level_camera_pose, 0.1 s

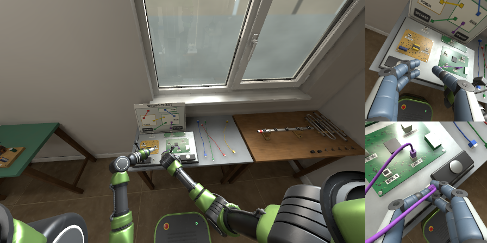R -50 860 410, 41 84 37, 85 -20 -48, 0, tips 0 2 139, 12 17 150, -12 -2 142. L -225 713 387, 1 78 62, 93 -23 28, 23, tips 0 20 145, 12 -20 147, -12 -20 147. Base. Camera 1668, 0 74 67, 100 0 0
R487715352541584537585480452000t500500500i500500500m500500500 L444678347501578562593477528023t500500500i500500500m500500500 B500500500

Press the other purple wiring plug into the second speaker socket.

R488718352538584539589479459000t500517490i500466483m500488492
